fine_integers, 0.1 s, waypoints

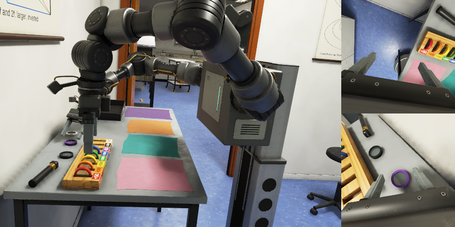R 689 -183 42, 34 62 -71, 86 -50 -2, 73. L 560 326 212, 0 0 -100, 0 -100 0, 110. Base. Camera 499 1008 464, -19 -95 -25, -98 18 9
68879,-18346,4181,-22456,-12786,-9121,7290,55984,32648,21247,-31415,0,3,11000,0,0,0

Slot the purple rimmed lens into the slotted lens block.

68975,-18255,2395,-22413,-12996,-9220,7290,55925,32588,21285,-31416,0,2,11000,-1,0,1
